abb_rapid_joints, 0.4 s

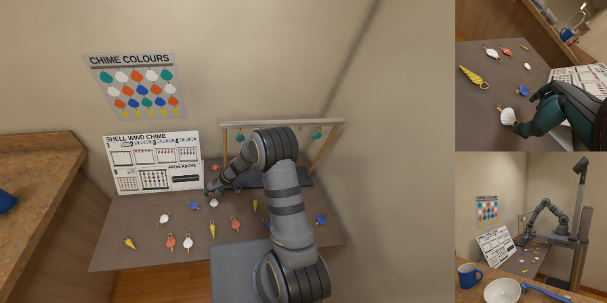R joints -6 44 3 112 -112 -38 41, 413 163 80, 0 1 -100, 4 100 1, 33, tips 13 8 104, 12 71 106, 5 36 63. Torso joints 589. Base. Head -7 49. Camera 18 150 819, 66 -8 -75, -12 -99 0
MoveAbsJ [-6.1,43.9,2.7,111.6,-112.4,-38.4,40.7], vmax, fine, tool0;
g_MoveTo 32.6;
Set_thumb [13.1,8.1,104.3];
Set_index [12.4,70.6,105.6];
Set_middle [5.3,36.2,62.6];
Set_torso [589.1];
Set_base [0.0,0.0,0.0];
Set_head [-6.7,48.6];

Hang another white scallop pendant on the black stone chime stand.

MoveAbsJ [-7.0,49.0,2.5,108.3,-112.3,-38.3,41.9], vmax, fine, tool0;
g_MoveTo 32.5;
Set_thumb [13.2,8.0,104.3];
Set_index [12.4,70.8,105.6];
Set_middle [5.3,36.2,62.7];
